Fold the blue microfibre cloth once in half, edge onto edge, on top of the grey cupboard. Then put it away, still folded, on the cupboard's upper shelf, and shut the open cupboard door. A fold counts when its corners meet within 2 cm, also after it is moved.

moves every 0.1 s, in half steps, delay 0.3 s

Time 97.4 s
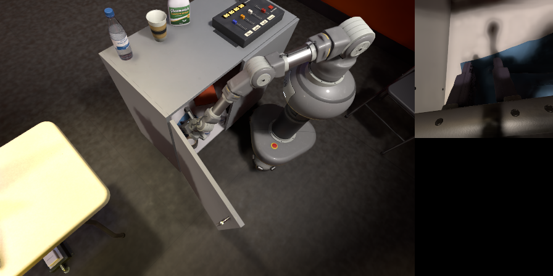C565 R472751387439572534559511580028e556646392

R553470545513514494500
R545476538510512494500
R531484525
R517492515
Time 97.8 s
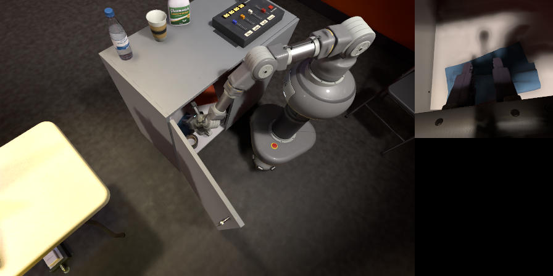C565 R481745394443570543564504576028e554634391

hold
hold
hold
R499518513500502500496
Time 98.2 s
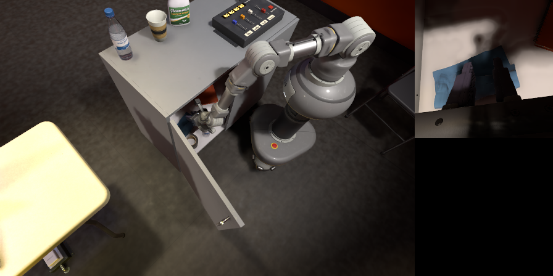C565 R486742398447570548567500574028e554628391

R499538530
R497556545
R498564550500502500500
R498562543
